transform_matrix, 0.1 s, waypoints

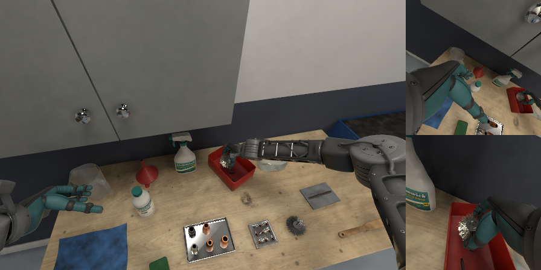R 624 -422 95, 7 21 -98, 94 -35 -1, 69, tips 15 6 125, 21 90 125, 4 91 125, -12 84 122. L 544 91 390, -9 -76 -64, -88 -25 41, 96, tips 15 12 123, 21 -106 124, 4 -106 125, -13 -107 122. Base. Head -31 46. Camera 229 -42 825, 60 -36 -72, -52 -86 0
right matrix: 0.344 0.936 0.068 0.624 0.913 -0.351 0.206 -0.422 0.217 -0.009 -0.976 0.095; gripper: 0.069; thumb: 0.015 0.006 0.125; index: 0.021 0.090 0.125; middle: 0.004 0.091 0.125; ring: -0.012 0.084 0.122
left matrix: 0.474 -0.876 -0.090 0.544 -0.599 -0.247 -0.762 0.091 0.645 0.415 -0.642 0.390; gripper: 0.096; thumb: 0.015 0.012 0.123; index: 0.021 -0.106 0.124; middle: 0.004 -0.106 0.125; ring: -0.013 -0.107 0.122
base: 0.000 0.000 0.000
head: -0.544 0.802

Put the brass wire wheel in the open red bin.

right matrix: 0.347 0.936 0.056 0.624 0.920 -0.352 0.171 -0.422 0.180 -0.008 -0.984 0.051; gripper: 0.054; thumb: 0.016 0.028 0.123; index: 0.020 0.076 0.125; middle: 0.004 0.082 0.125
left matrix: 0.474 -0.876 -0.090 0.544 -0.599 -0.246 -0.762 0.091 0.645 0.415 -0.641 0.390
base: 0.000 0.000 -0.001
head: -0.540 0.802
